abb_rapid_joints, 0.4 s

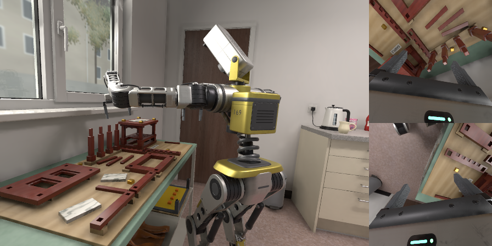R joints 104 5 -92 87 -77 90 -98, 400 56 239, 0 0 -100, 0 100 0, 110. L joints 74 75 -52 75 89 -106 4, 430 504 255, 8 -16 -98, -5 99 -16, 110. Torso joints 380. Base. Camera -620 567 357, 90 -41 -13, -40 -91 5
T_ROB_R: MoveAbsJ [103.5,4.7,-91.8,86.9,-76.5,90.1,-97.9], vmax, fine, tool0;
T_ROB_R: g_MoveTo 110.0;
T_ROB_L: MoveAbsJ [74.3,74.8,-51.7,75.4,89.5,-106.4,3.6], vmax, fine, tool0;
T_ROB_L: g_MoveTo 110.0;
Set_torso [379.6];
Set_base [0.0,0.0,0.0];

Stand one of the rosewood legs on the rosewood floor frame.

T_ROB_R: MoveAbsJ [103.7,4.7,-92.1,86.9,-76.3,89.9,-98.0], vmax, fine, tool0;
T_ROB_L: MoveAbsJ [88.6,67.5,-65.6,61.3,82.3,-108.8,-6.1], vmax, fine, tool0;
Set_base [0.1,0.0,0.0];
